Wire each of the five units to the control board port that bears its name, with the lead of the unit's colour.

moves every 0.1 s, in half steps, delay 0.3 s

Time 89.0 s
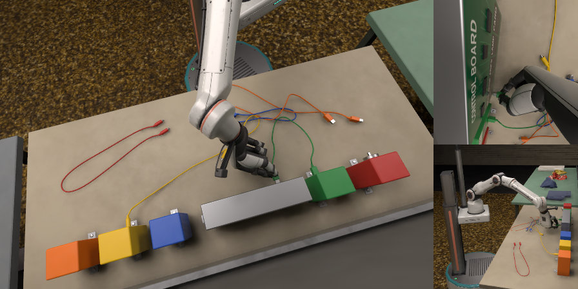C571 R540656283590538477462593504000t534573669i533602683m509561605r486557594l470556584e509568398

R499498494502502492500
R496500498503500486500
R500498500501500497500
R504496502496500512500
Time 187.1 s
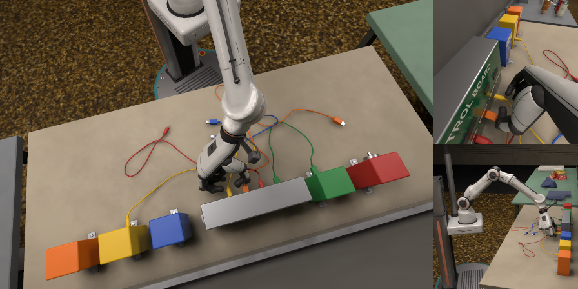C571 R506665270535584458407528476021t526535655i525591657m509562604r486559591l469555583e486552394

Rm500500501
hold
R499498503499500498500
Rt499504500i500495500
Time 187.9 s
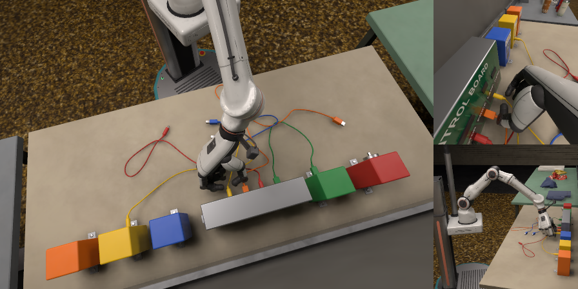C571 R506665271536583458407528475009t524545655i525587657m509562605r486557594l470555584e486551395

Rt500503500i500495500
Rt500504500i501494500
Rt500504500i501494500
Rt500504499i501494499
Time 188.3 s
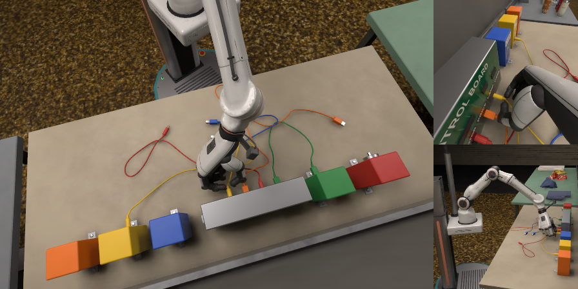C571 R506665271536583458407528475003t524548655i525582657m509562605r486557594l470555584e486551395

Rt500504499i500500499
Rt500505499
hold
Rt500505500
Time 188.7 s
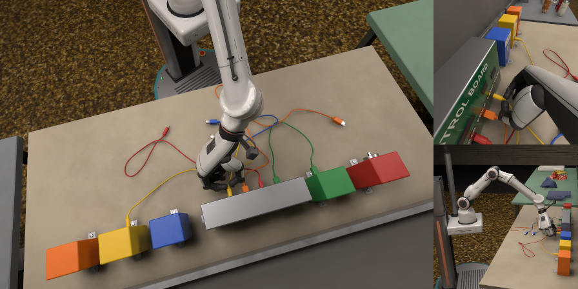C571 R506665271536583458407528475000t524552655i526577657m509562605r486557594l470555584e486551395

Rt501505500
hold
Rt501506499
Rt501505497i501495498
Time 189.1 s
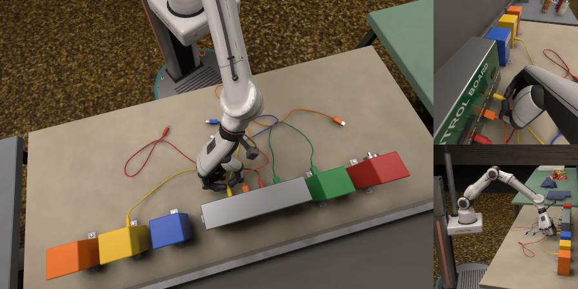C571 R506665271536583458407528475000t524556655i526580657m509562606r486557594l470555584e486551395

Rt503515491i503485492m500500496r500500496l500501497
Rt504524485i504476485m500499495l501500496
Rt505526483i505474483r500500496l501501496
R502496496500502500500m500500495r500500496l501501496
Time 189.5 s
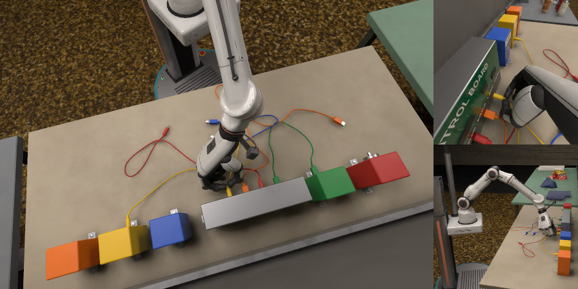C571 R506665271536583458407528475000t524558655i527579657m509562605r486557593l470556584e486551395

R504494491500506500500m500500495r500500496
R506494487498510501500r500501496l501501497
R510490482498510501500m500500496r500501496l500501497
R511490479500508500500i505476485m500500496r500501496l500501497
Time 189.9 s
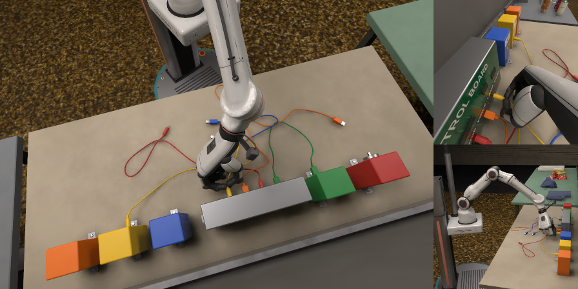C571 R506665271535583457407528478000t523559654i526578656m509562598r486557587l470557578e486552394

R510492482500506500500
R509490480498504501500m500501496r499501497l500501497
R509490480
R509492480497498499500
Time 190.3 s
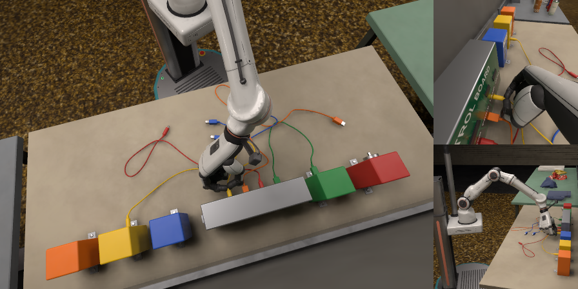C571 R506664269532584455405528485000t522559654i526578656m509562593r486558583l470558575e488554393

Rm500501498r500502498
hold
R507492484498494501500
R505494492498490501500
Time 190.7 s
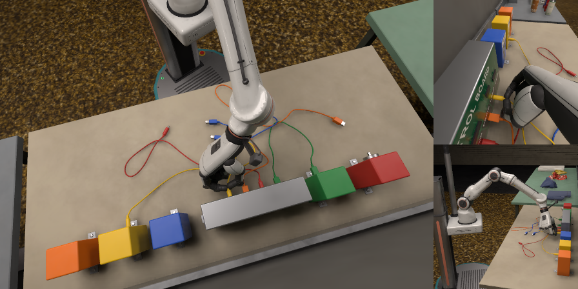C571 R506664269531583454405528487000t522559654i526578655m509563590r486559581l469559573e488554393

R502498499500488500500
R500500504500488500500
R499500506500492500500
R500500504500496500500
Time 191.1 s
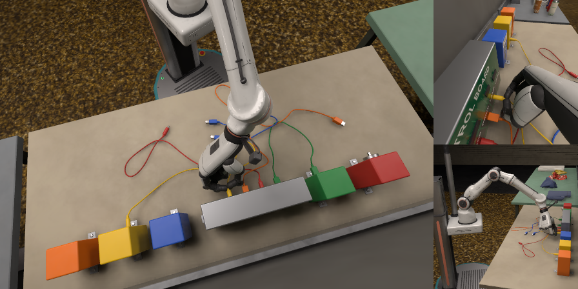C571 R506664270532583455405528483000t522559654i526578656m509564589r486560580l469559572e488554393

R500498504
hold
hold
Rt506521487i504480487m500500501r499501500
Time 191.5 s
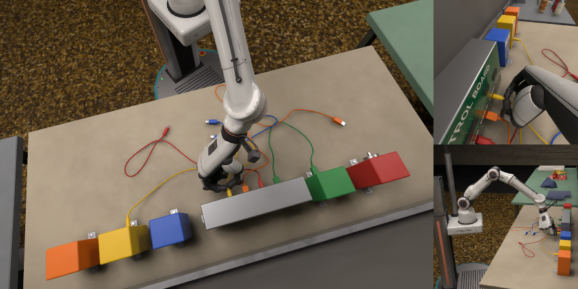C571 R506665270535583457406528478000t522559654i527577656m509564589r486560580l469559572e487552394

Rt504506495i502493494m500499507r500498503l501499502
Rt502488502i499509499m500497511r500498507l501497508
Rt502482501i498514501m500499509r500497512l501498507
Rt500482501i497516502m499500509l500499505
Rt500490500i498509502m499501507r500499506l500500502
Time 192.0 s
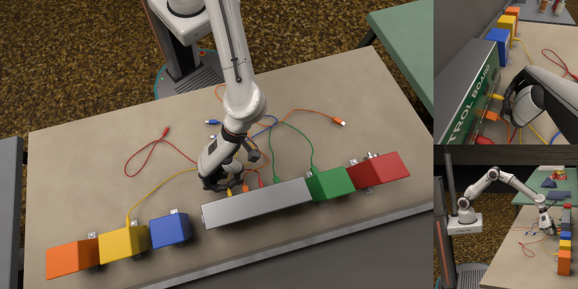C571 R506665270535583457406528478000t524557654i527579655m509562595r486558583l470557575e486552394

Rt500498500i499502500r500500503l500500502
Rm500500502l500500502
R498484504l500500502
R496460509l501500502
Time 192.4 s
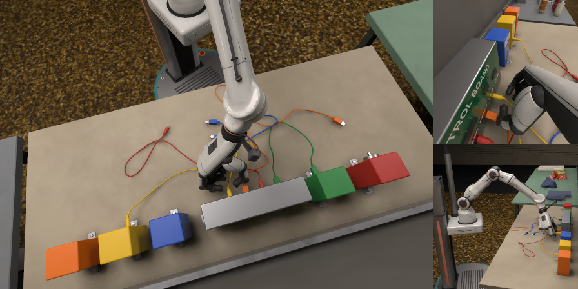C571 R506665270535583457406528478016t524540655i524594657m509562605r486557593l469556581e486552395

R497444521501508502500
R497442537502522503500l501499501
R501450547503532505500l500499501
R504464549504538507500i500499500
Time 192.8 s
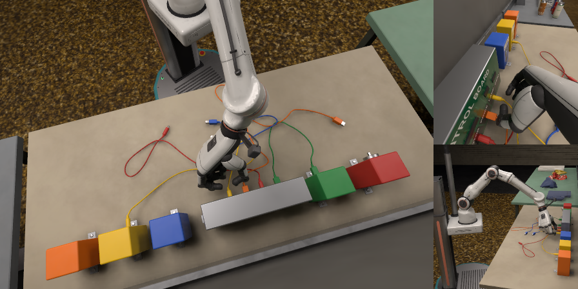C571 R506659272534583456406528479015t525541655i524593657m509562605r486557594l469556583e486550396

R510478546504538507500
R510484543504538507500
R509488541506538506500
R509492541506538506500
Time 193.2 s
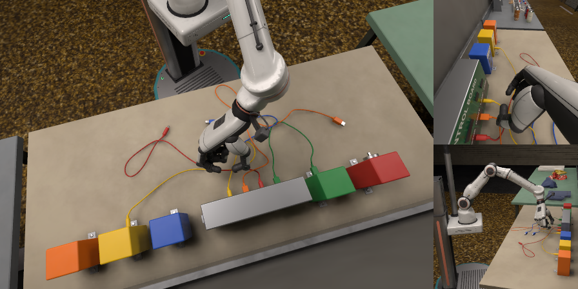C571 R506649282518585451403524507015t525541655i524593657m509562605r486557594l469555584e490546402

R508494540506538506500
R510496539504538507500
R509498537504538507500
R509502537506538506500
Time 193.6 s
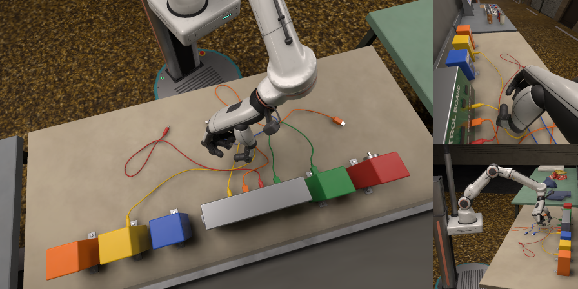C571 R507647291500588452408519535015t525541655i524593657m509562605r486557594l469555584e495549401

R507504538506538506500
R506506536503538505500
R506506536503538505500
R506510536504538507500
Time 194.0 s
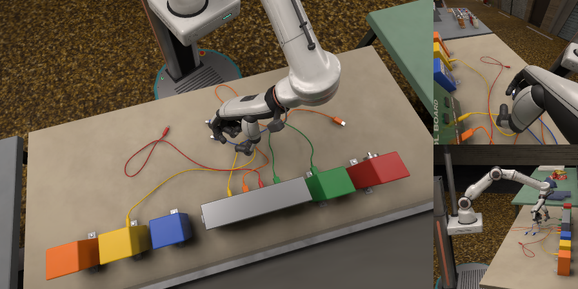C571 R508647300483589457421514560015t525541655i524593657m509562605r486557594l469555584e499556396

R506512536504538507500
R506514536506538506500
R504514537506538506500
R504516537504538507500
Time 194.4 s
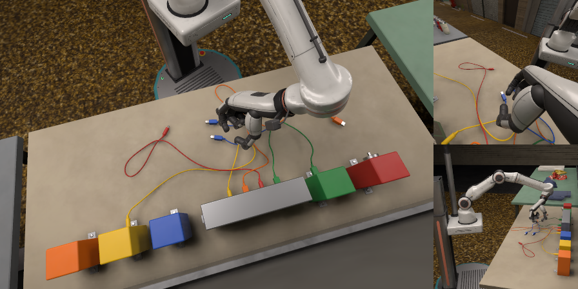C571 R508649307470589465438510578015t525541655i524593657m509562605r486557594l469555584e502561393

R504518540504538507500
R503520543505538504500
R503520543503534505500
R503518543503530505500
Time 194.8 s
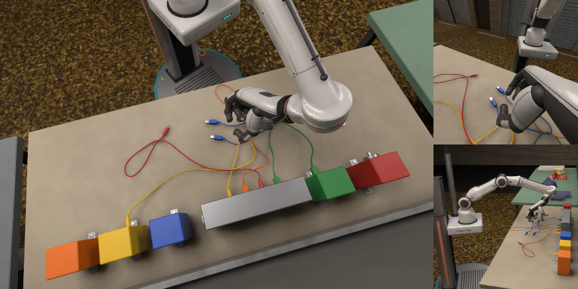C571 R509653317457588481466504594015t525541655i524593657m509562605r486557594l469555584e504572387

R503516538504524502500
R501512532504520502500
R499508522503512501500
hold
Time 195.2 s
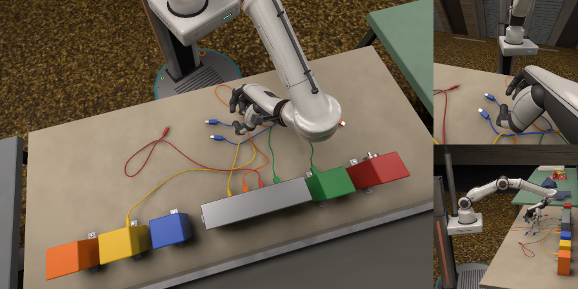C571 R510657326451587493488501599015t525541655i524593657m509562605r486557594l469555584e503574386

hold
R499498503
hold
hold
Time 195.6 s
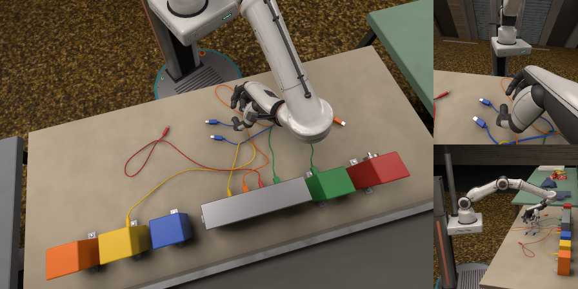C571 R510658329450587497493500600015t525541655i524593657m509562605r486557594l469555584e503574386

R482506502
R463516502
R446528500500498500500
R437534501
R444536501499498498500
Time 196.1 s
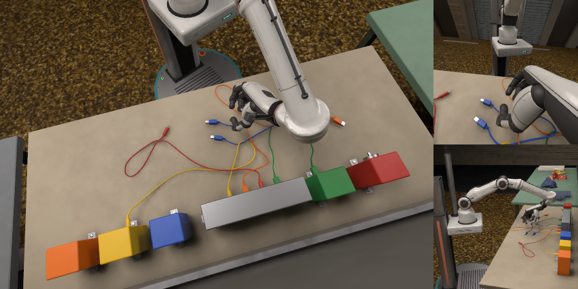C571 R506660329450587497493500600015t525541655i524593657m509562605r486557594l469555584e501572386

R458536500
R475530501500498500500
R485524502
R494516501
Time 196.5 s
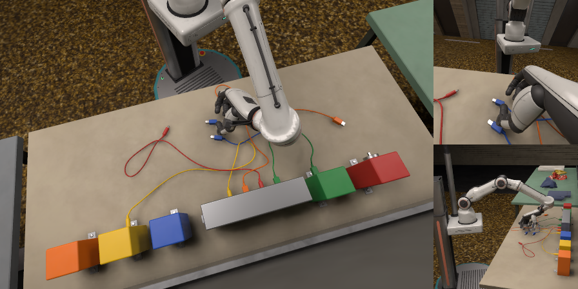C571 R495668329451587496492500600015t525541655i524593657m509562605r486557594l469555584e497571384

R494518501t499500500
hold
hold
Rt497499501
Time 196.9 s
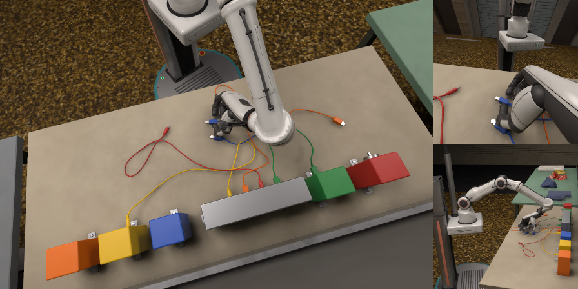C571 R494671329451587493491503600014t526542654i524593657m509562605r486557594l469555584e497570385

hold
Rt497502501i500497500
R492510503t498504500i501495500
R490508504t498504500i501495500
R491508505t499504500i501494500
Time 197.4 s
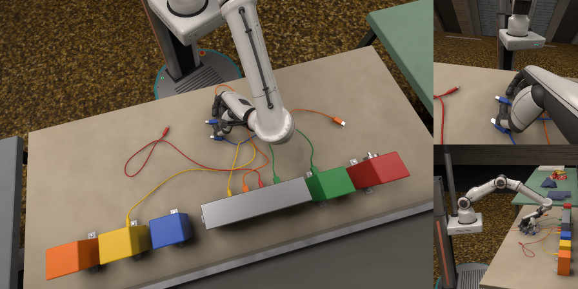C571 R494671328451587492491504599014t526542654i524593657m509562605r486557594l469555584e496570385

R494510509i500495500
R492512510t499504500i500494500
R492512510t499504500i501494500
R491514508t499503500i501494500
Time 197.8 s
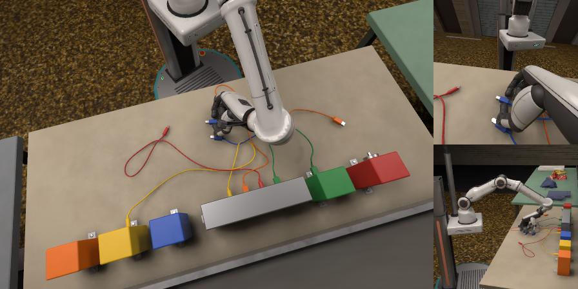C571 R493671328451587492491503599009t525544655i525587657m509562605r486557594l469555584e496570385

R493512504t499498500i501494499
Rt500507496i501491495m500500498r500500498l501500499
Rt502518490i503484489m500500495r500500496l501501496
Rt503524488i504480487r500500496
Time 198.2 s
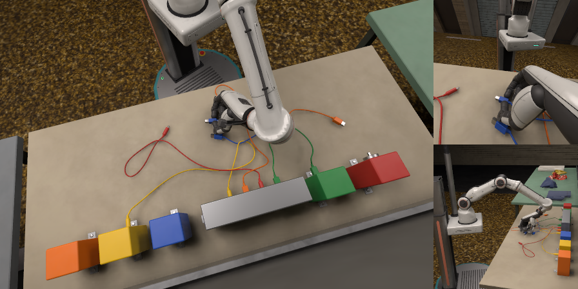C571 R493672330451587493491502600001t525549655i526581658m509562605r486557594l469555584e496570385

Rt502519491i503484490m500500495r500500496l501501496
Rt502517493i503486492m500500496r500500496l501501496
Rt501513495i502489494m500500496r500500496
R499498503m500500496r500501496l500501497
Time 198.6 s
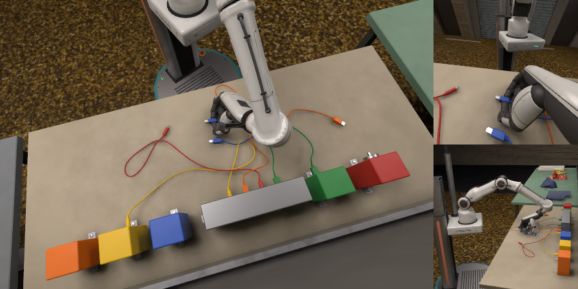C571 R492673330450587495491500600000t525549653i526579656m509562601r486557590l470556581e496571384

R495488503500494500500i502489494m500500496r500501496l500501497
R491478501500486500500m500500496r500501496l500501497
R484478501500478500500m500500496r500501496l500501497
R478486502500470500500
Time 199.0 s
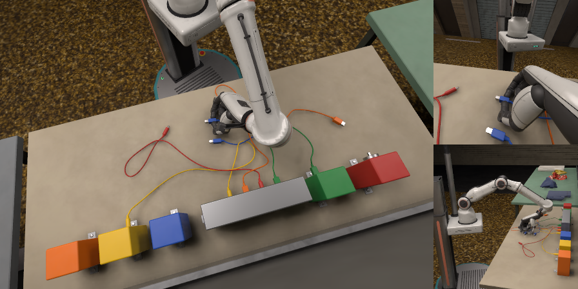C571 R492673330450587496491500600000t525550654i526579657m509562596r486557586l470557577e496571384

R476492503500466500500t502512495m500501497r499502498l500501498
R476494503500464500500t502515493i502487492m500502498
R478496502500466500500t503518492i503484491r499502499
R479496501500466500500t503520490i504482489r500502499
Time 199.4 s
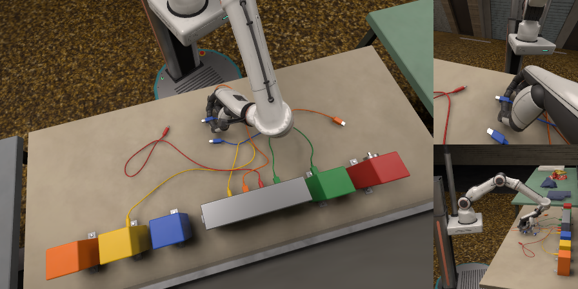C571 R489669329452587486472500596000t525550654i526579657m509562591r486558581l469559573e496562390

R480496498500466500500t503523488i504479487
R480496498500466500500t504525487i505477486
R480498498501466502500t504526486i505476485
R479498497499468503500i504476484
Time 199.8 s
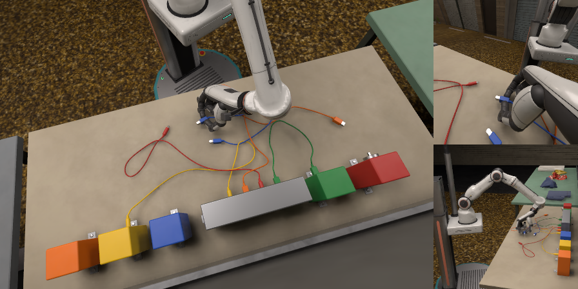C571 R485669329457587475450500587000t525550654i526579657m509564589r486560580l469559572e496556394

R480500494498466501500
R480500491500466500500
R481502488500466500500
R480504487500468500500
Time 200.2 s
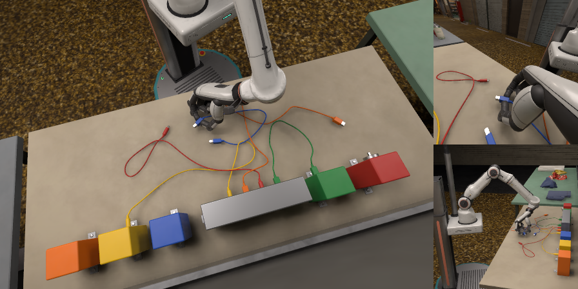C571 R481669327465587465429500571000t525550654i526580657m509564589r486561579l469559572e494549400

R481506488500472500500
R485508491500478500500
R491512494500488500500
R496514498500494500500
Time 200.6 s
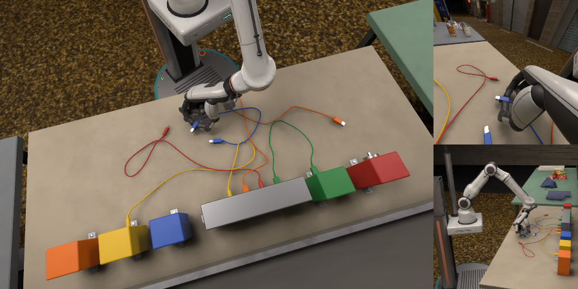C571 R477670323476587456412500547000t525550654i527580657m509564589r486561579l469559572e491543406

R498510501t504524487i504477486
Rt504520489i503481488m500501498r499501498l500501499
Rt503516492i502485491m500501497r499501497l500501498
Rt503513494i502488493m500501498r499501498l500501499
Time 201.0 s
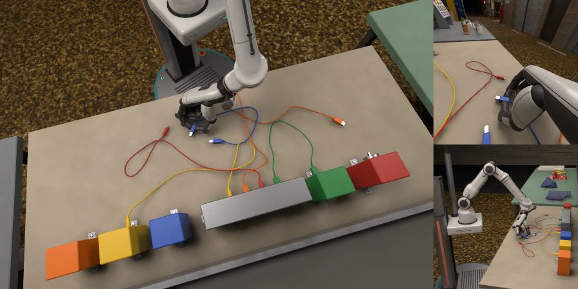C571 R476673322481587454408500539000t525550654i527580657m509564589r486561579l469559572e490543405

Rt502509496i501492496r500501500
Rt500503499i501497499m500500501r500500501
Rt499500500i501500500
Rt500499500i501501500
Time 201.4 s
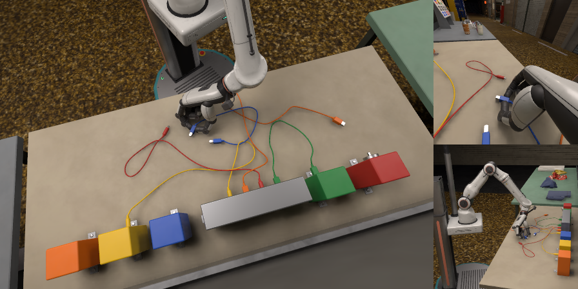C571 R476673322481587454408500539001t525550654i526580657m509565587r485562577l468561570e490543405

Rt500498500i500502500
Rt500498500i500502500
Rt500494500i499507500m500499503r500499502l500499502
Rt499491500i498510499m500497509r500499505l501497506
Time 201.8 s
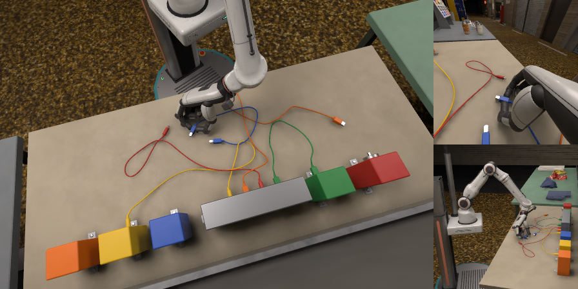C571 R476673322481587454408500539004t525548654i527581657m509565587r486561578l468561571e490543405

R498498501m500498511r500497510l501496509
Rt499496501i498505500m500498511r500498506l502496507
Rm500500508r500499503l501498506
Rt499499500m500500506r500500503l501499504
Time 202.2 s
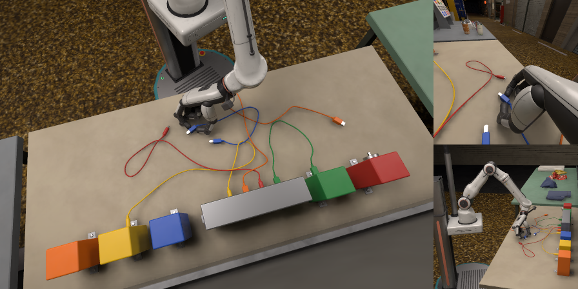C571 R475673322481587454408500539013t525541654i526589656m509563593r486560582l468558575e490543405

Rt499499500
Ri500499500r500500503l501500503
R498496501r500500503
R499478503m500500501
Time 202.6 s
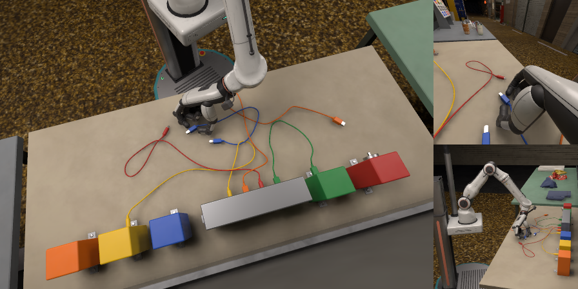C571 R475673322481587454408500539017t524539654i524592657m509562604r486558589l469555582e490543405

R501460506t500501500r500499502
R507450519t501503500r500499502
R513452532
R513462532
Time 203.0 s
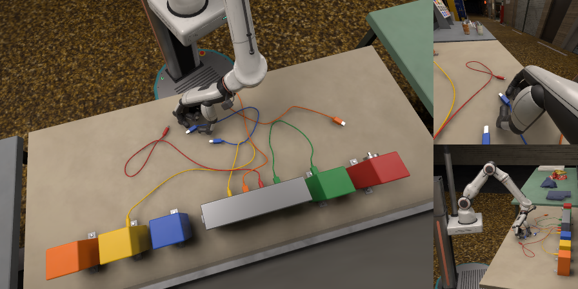C571 R475670322481587454408500539017t524538655i524592657m509562605r486558592l470555585e489541408

R508476524
R503488512
hold
hold
